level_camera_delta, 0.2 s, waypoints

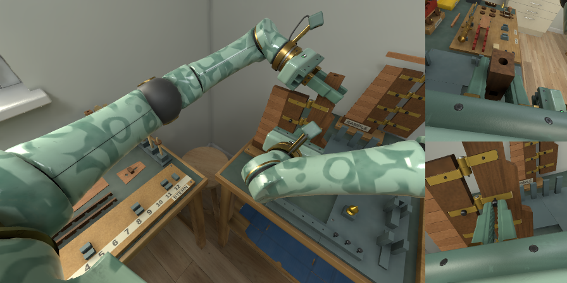R 236 306 336, 66 12 74, 74 1 -67, 7. L 270 207 349, 71 32 -62, -66 0 -75, 22. Base. Camera 483, 0 71 70, 100 0 0

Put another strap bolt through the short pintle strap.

R505500506500500500493 L499499500500500500498 B500500500
